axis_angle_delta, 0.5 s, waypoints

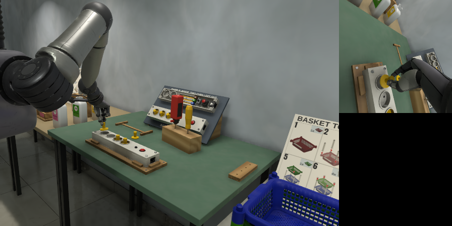R 495 45 100, 4 -13 -99, 97 26 1, 3, tips 13 29 104, 13 52 105, 6 38 53, -8 36 47. Base. Camera -307 -666 433, 87 42 -26, 45 -89 5

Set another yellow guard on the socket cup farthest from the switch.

position: -0.1 -0.3 -0.7; rotation: -0.71 -0.03 -0.71 0.5; gripper: 0.0; thumb: 0.1 1.3 -0.5; index: 0.2 -1.2 -0.4; middle: 0.0 -0.1 0.0; ring: 0.0 0.0 0.0
